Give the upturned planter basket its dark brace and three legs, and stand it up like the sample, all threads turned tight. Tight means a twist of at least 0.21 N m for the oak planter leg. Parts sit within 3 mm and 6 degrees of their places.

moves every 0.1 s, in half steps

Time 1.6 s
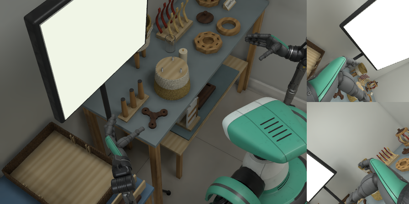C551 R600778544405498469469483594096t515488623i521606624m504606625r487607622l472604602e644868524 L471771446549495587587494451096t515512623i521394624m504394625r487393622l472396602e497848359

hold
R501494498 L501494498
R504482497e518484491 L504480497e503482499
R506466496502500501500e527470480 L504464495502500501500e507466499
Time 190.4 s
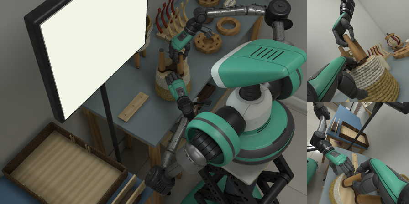C551 R524813565501600500408501461015t515533624i521563625m504563625r488558622l473561609e628765581 L520847554483566574523575438078t515500624i521406626m504406625r488406621l472405607e497841426

R496502502500592500500e520462486
R496502502501590498500
R496502502503592497500 Lm500513499
R495502503501594498500e462478499
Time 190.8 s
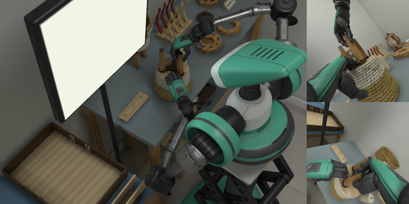C551 R523813564500600500402500519015t515533624i521563625m504563625r488558622l473561609e629757578 L520847554483566573523575438078t515500624i521406626m504406625r488406621l472405607e497840426

R495502503501600498500
R496502505501608498500 Li500502500
R496502505503612497500
R495502506503614497500e389464474
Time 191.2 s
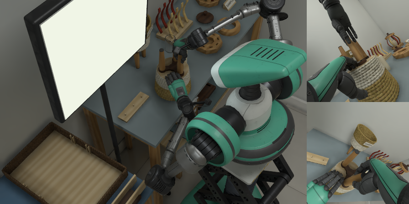C551 R523813564499600499442500581015t515532624i521563625m504563625r488558622l473561609e613751576 L520847554483566573523575438078t515500624i521406625m504406625r488406621l472405607e498840426

R498502506501614496500e390462462
R498502506501614496500 Lm500514499
R499502504503614497500e406492462 Li501503500
R499502504500612497500e418490457
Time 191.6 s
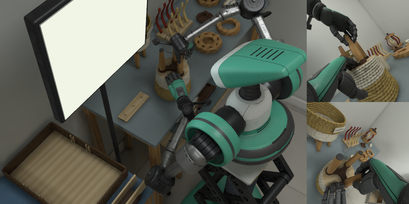C551 R522813565499600500522500598015t514532624i521562625m504563625r488558622l473561609e592745569 L520847554483566573523575438078t515500624i521406625m504406625r488406621l472405607e497840426

R500502503500612497500e428482449
R500502503500612497500e438486453 Li500502500
R502502501500600497500t506533485m500487494
R503502500500584497500e465500473
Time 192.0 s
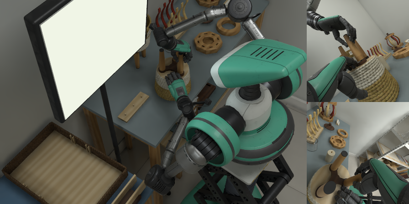C551 R523814565500600500587500550015t514532624i521562625m504563625r488558622l473561609e580744560 L520847554483566573523575438078t515500624i522407625m505406625r488406621l472405607e497840426

R503504500497574497500e462466436
R500502500498550499500e469464437
R498500499500522500500
Li499502501
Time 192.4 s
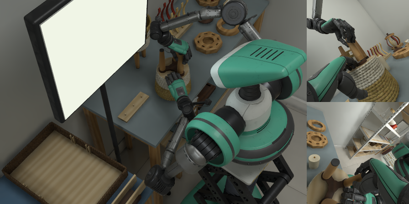C551 R523814565500600501600499507015t515532624i521563625m503562625r488558622l473561609e574738551 L520847554483566574523575438078t515500624i522407625m505407625r488406621l472405607e497840426

R497502500497500500500
Rt504529488i499484494m501489495
R500502500498498499500t502512496i500493498m501495498 Li500501500
R499502502498496499500t500499500i500501500m500501500
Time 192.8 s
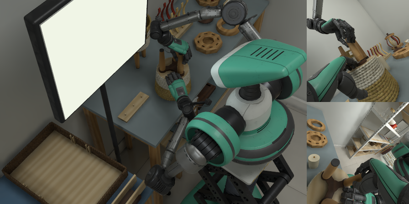C551 R523814565500600500600500507016t515532624i521563625m503563625r488558622l473561609e574738551 L520847554483566574523575438078t515500624i521407626m504407625r488406621l472405607e497840426

R499502502500484500500t500499500r500501500l500501500e507504511
R499502502500470500500t500499500i500502500m500502500r500503500l500503500e514504517
R499500502499442502500t500498500i500502500m500502500r500504500l500504500e520496517
R497500500497414500500t500496500i500504500m500504500r500506500l500506500e533490520
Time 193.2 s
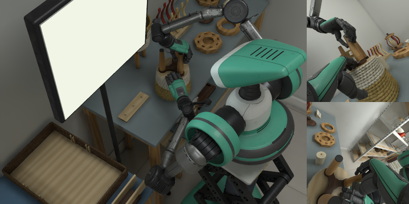C551 R523814566500600500595500532021t515529624i521565625m503565625r488561622l473563609e577738554 L520847554483566574523575438078t515500624i521407625m504407625r488406621l472405607e497840426

R498500499500400500500t500490500i500508500m500509500r500509500l500510500e545490527
R498498499500398500500t500492500i500506500m501507500r500510500l500510500 Lm499513499
R497498500499398502500t500495500m501504500r500508500 Lm499513500
R497500500499398502500t500499500e570478520
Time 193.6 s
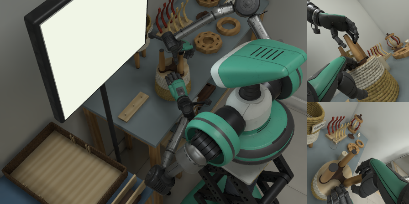C551 R522814565500600499546500589037t515521624i521572625m504573625r488572622l473574609e588736559 L520847554483565574523575438078t515500624i521407625m504407625r488406621l472405607e497840426

R500500500500398500500
R501500498500396500500
R500500500497396500500e597536556
R502500501497398500500
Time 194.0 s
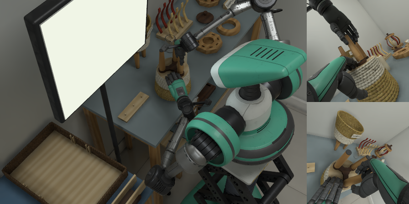C551 R522813565501600500479500598037t515520624i521572625m504573625r488573622l473575609e607737567 L520847554483565574523575438078t515500624i521407625m504407625r488406621l472405607e497840426

R502500501499398502500
R500500500499398502500 Li500500501
R502500501497402500500e578570532
R502502504496408502500 Lm500512500
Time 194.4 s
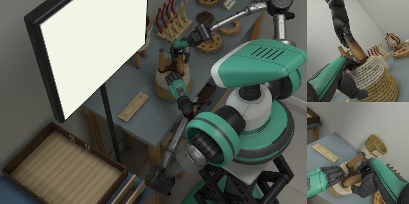C551 R523813564501600501412501548037t515520624i521572625m504573625r488573622l473575609e625750576 L520847554483565574523575438078t515500624i521406626m504407625r488406621l472405607e497840426

R500502506496412502500 Li500501500
R499502504497412500500e514556517
R499500504497412500500e500568521 Li501501499
R500502506497408500500e482568521
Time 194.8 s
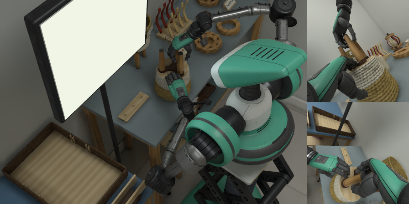C551 R523813565501600501401501483037t515520624i521572625m504573625r488573622l473575609e630763580 L520847554483565574523575438078t515500624i521406626m504407625r488406621l472405607e497840426

R502502504497404500500
R500502503497400500500
R499502502497396500500
R499502502497396500500e412508502
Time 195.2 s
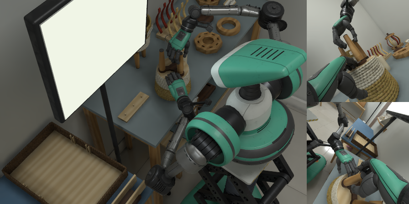C551 R524813565500600501439501421037t515520624i521572625m504573625r488573622l473575609e619771583 L520847554483565574523575438078t515500624i521407625m504407625r488406621l472405607e498840426

R497500503497396500500
R497500503500396500500
R499502502500396500500e400492478
R499500502501396498500
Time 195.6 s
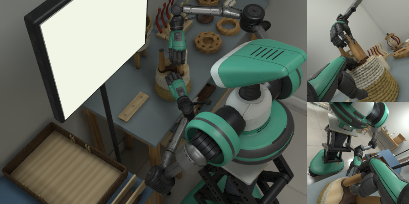C551 R524814565499600499512499401037t515520624i521572625m504573625r488573622l473575609e598771580 L520847554483565574523575438078t515500624i521407625m504407625r488406621l472405607e498840426

R499498502501400498500e418492470 Lm500512499
R499502502501426498500
R499500504501456498500e469488484
R499498504501478498500
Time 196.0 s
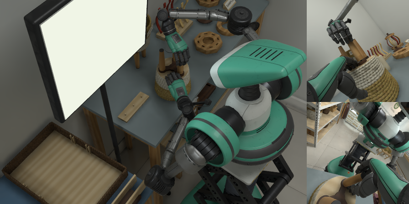C551 R523813565500600499563499422037t515520624i521572625m504573625r488573622l473575609e586770575 L520847554483565574523575438078t515500624i521407625m504407625r488406621l472405607e497841426

Li500501501
hold
hold
Rt500504500i500498500m500498500r500496500l500497500
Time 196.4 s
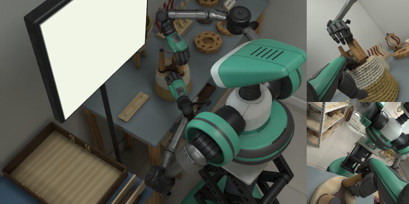C551 R523813566500600500566499425037t515521624i521572625m504573625r488573622l473575609e585769575 L520847554483566574523575438078t515500624i521406626m504407625r488406621l472405607e498840426

R498500499t500509500i500493500m500492500r500491500l500492500
R498500499500502500500t500512500i500489500m500489500r500489500l500489500
Rt500504499i500499500m500499500r500496499l500496500 Lm499513500
R499500502500502500500t502515496i500493498m500497499r500497499l500496500 Li499502500
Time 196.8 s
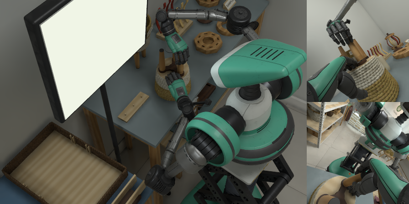C551 R523813565500600500565500424021t515530624i521566625m504566625r488564622l472566609e585769575 L520847554483566574523575438078t515500624i521406626m504407625r488406621l472405607e497840426

R499500502500504500500t503525491i499488496m500495498
R499500502500518500500t504530487i499484495m500492497
R500500500500536500500t503529486i499483494e525498511 Lm500512500
R501500498500564500500t504530486i499482494m501492497
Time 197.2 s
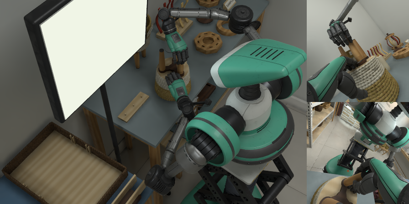C551 R523813566500600500548500412015t515534623i521565625m503565624r488562621l472564609e588769576 L520847554483565574523575438077t515500624i520407626m504407625r488406621l472405607e498840426

R501500498501590498500t504531485i499480493m501490497r500498500l500499500e572500527 Li501501499
R501500498501604498500
R501500498500606500500e601496523
R498500499500606500500
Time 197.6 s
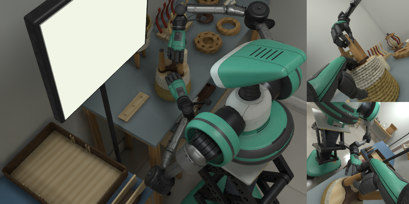C551 R524813565501600500484500401015t515534623i521565625m504565625r488561621l472563609e605769581 L520847554483565574523575439077t515500624i521407625m503407625r488406621l472405607e497841426

R498502499500606500500e595488505
R496502499502608501500 Li501500501
R496502499503606500500 Lm501512500
R494502500500600500500e560474488
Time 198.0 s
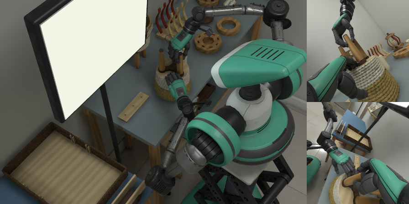C551 R524813565501600500418501443015t515534623i521565625m504564625r488560621l472563609e625766581 L520847554483565574523575439078t515500624i521407625m503406625r488406621l472405607e497840426

R494502500500596500500 Lm501512500
R493502502501592498500
R495502503501590498500t504530486i499482494m501492497
R495502503501592498500
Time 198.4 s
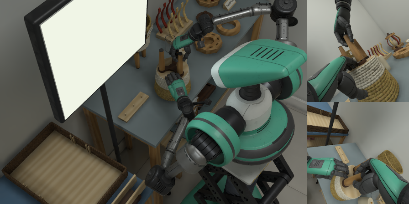C551 R523813564500600499400500508015t515534623i521564625m504564625r488560621l472563609e631759579 L520847554483566573524575439078t515500624i521406625m504406626r488406621l472405607e497841426

R495502503501594498500e463468495
R493502505503598497500t503529487i499483494m500492497
R493502505503604497500
R495502506503606497500
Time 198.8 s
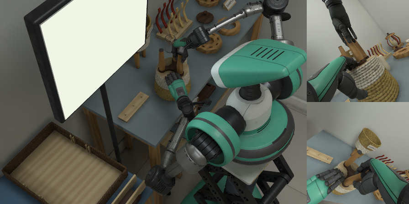C551 R523813564499600499439501579015t515534623i521564625m504564625r488560621l472563609e620751577 L520847554483566573524575438079t515500624i521406625m504406626r488406621l472405607e498840426

R495502506503608497500t504528488e396462475 Lm501513499
R496502507503608497500i499484494e392468466
R496502507503608497500e397472460
R498502506501608496500t504528488m501493497e405486461 Lm500514499
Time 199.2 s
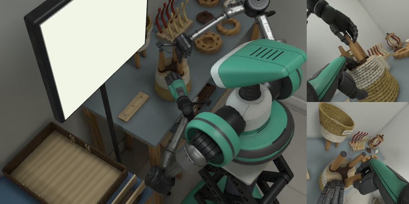C551 R522813565499600500513501599015t514533624i521564625m504564625r488560621l472563609e599744571 L520847554483566573524575438079t515500624i522406625m505406626r488406621l472405607e497840426

R500502506501608496500 Li500502500
R500504506501608496500e424500462
R502504504501608496500t505529487m500492497e435490456
R502502501500604497500e442488454 Li500502501
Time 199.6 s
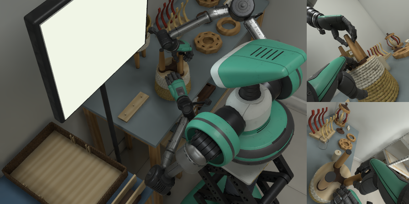C551 R522814565499600500580500559015t514533623i521564625m504564625r488560621l472563609e583743563 L520847554483566573523575438078t515500624i522406625m505406625r488406621l472405607e497840426

R502502501500592497500t505530486i500483494 Lm499514499
R503504500500580497500e464492465 Li499502501
R503504500498566499500t505531486i499482494m501491497e464466438
R500502500498538499500e475472450 Li499502500
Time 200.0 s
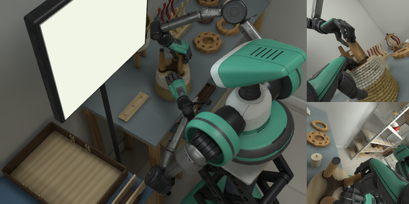C551 R523814565500600501600500509015t513534623i522564625m504564625r488560621l472563609e575739553 L520847554483566574523575438078t515500624i521407626m505407625r488406621l472405607e497840426

Rt506530486m501491496
Rt506529487 Lm498514499
Lm498513499
R500502500t504519493i499489497m500494498
R502502501500498500500t501505499i500497500m500499500
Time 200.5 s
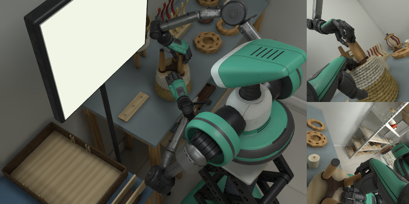C551 R523814565500600500600500507015t513534623i522564625m504564625r488560621l472563609e574738551 L520847554483566574523575438078t515500624i521407626m504407625r488406621l472405607e497840426

R502502501500492500500t500499500i500501500m500501500r500501500l500501500e506502508 Li500502499
R502502501498478499500t500499500i500502500m500502500r500502500l500502500e510506516
R499504502498458499500t500499500i500503500m500502500r500503500l500503500e514506520
R497502500497430500500t500499499i500503500m500503500r500503500l500503500 Li500501500
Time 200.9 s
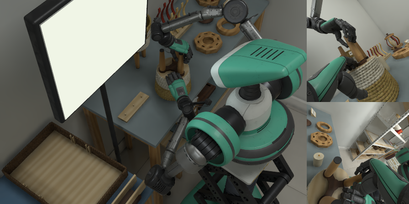C551 R523814566500600500598500518020t513530624i522565625m503566625r488562621l472564609e576739554 L520847554483565574523575438077t515500624i521408625m504407625r488406621l472405607e497840426

R498500499497406500500t501493500i500507500m500507500r500509500l500509500e536488520 Lm499512500
R498498496498398499500t501490500r500509500l500510500
R497498497500396500500t502490500i499504500m501503500
R497498500499396502500t501496500r500503500 Li501500501
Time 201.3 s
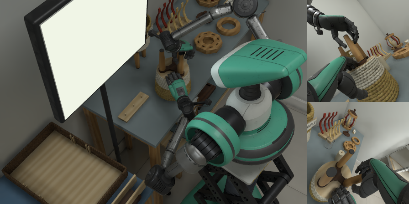C551 R523814565501600500556500583037t514521624i522572625m504573625r488572621l472575609e586735558 L520847554483565574523575438077t515500624i521407625m504407625r488406621l472405607e497840426

R498498499499398502500t501500500
R498500499499398502500 Lm499512500
R500502500498396499500e591522548
R500500500500396500500
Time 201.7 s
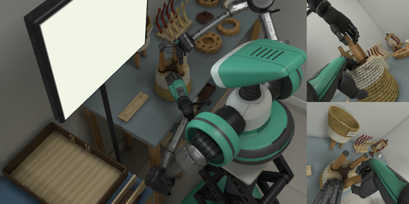C551 R523814565501600500481500598037t515521624i521573625m504572625r488572621l472575609e604736566 L520847554483565574523575438078t515500624i521407626m504407625r488406621l472405607e497840426

R500500500499398502500
R502500501496398502500 Lm500512500
R502502501497400500500e589576541
R502502504499404502500
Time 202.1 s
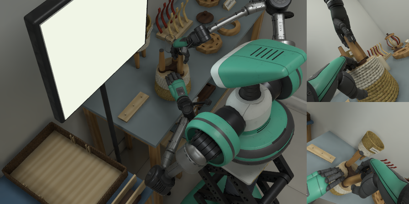C551 R523813564501600500423501564036t515521624i521573625m504572625r488572621l472575609e624748575 L520847554483565574523575438078t515500624i521407626m504407625r488406621l472405607e497841426

R500502506497408500500 Li500501500
R499500504497412500500
R500500503496414502500e511558518
R500502503497412500500e492570522
